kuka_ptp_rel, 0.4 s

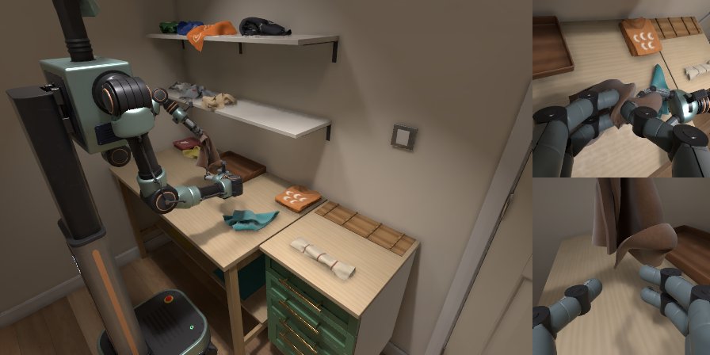R joints -1 0 80 80 -74 -1, 453 -13 179, 23 95 -21, 96 -26 -13, 36, tips 0 -27 145, 12 25 147, -12 26 146. L joints 4 -4 130 28 -101 84, 477 106 348, 45 -52 -72, -42 -84 34, 0, tips 0 7 143, 12 -10 145, -12 -9 145. Torso joints 869. Base. Camera -213 -1068 816, 60 64 -48, 72 -70 -3

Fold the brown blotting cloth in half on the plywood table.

R: PTP_REL {A1 8.71, A2 -2.46, A3 -15.10, A4 0.22, A5 -4.72, A6 -4.30}
R: GRIP(30.9)
R: SET_thumb({thumb_x 0.0, thumb_y 1.5, thumb_z 0.6})
R: SET_index({index_x 0.0, index_y -1.3, index_z 0.6})
R: SET_middle({middle_x 0.0, middle_y -0.7, middle_z 0.6})
L: PTP_REL {A1 -0.09, A2 -0.06, A3 0.17, A4 -0.04, A5 -0.06, A6 -0.02}
